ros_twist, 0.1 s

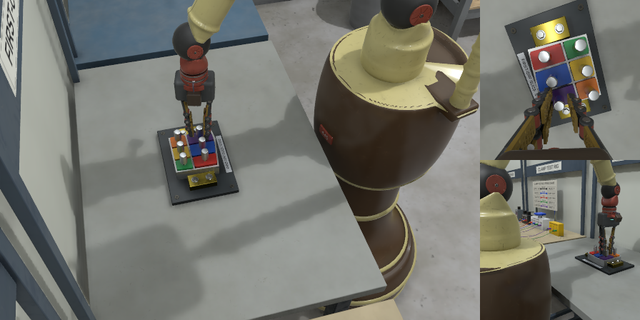R 538 -100 901, 0 0 -100, 89 -45 0, 26. Camera 847 754 1866, -29 -57 -77, -90 44 0

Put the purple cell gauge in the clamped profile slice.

twist: {linear: {x: -0.035, y: 0.006, z: 0.229}, angular: {x: -0.01, y: -0.03, z: 0.00}}
gripper: {position: 0.066}
